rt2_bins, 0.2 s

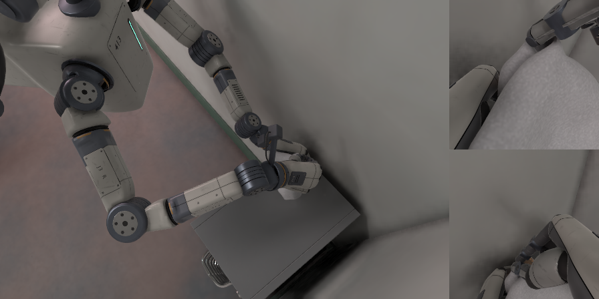R 560 -180 140, 13 62 -77, 98 -22 -1, 0, tips 18 39 124, 17 51 125, 6 45 63, -10 43 56, -22 42 51. L 567 -192 16, 34 -69 -64, -92 -39 -7, 22, tips 15 -21 125, 15 -72 126, 6 -45 63, -10 -43 56, -22 -41 51. Camera 440 -467 855, -12 38 -92, 99 13 -7

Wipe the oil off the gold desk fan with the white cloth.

0 128 128 128 128 128 128 255 128 128 128 128 128 128 128 128 128 128 128 128 128 128 128 128 128 128 128 128 128 236 128 128 128 128 128 128 128 128 128 128 128 128 128 128 128
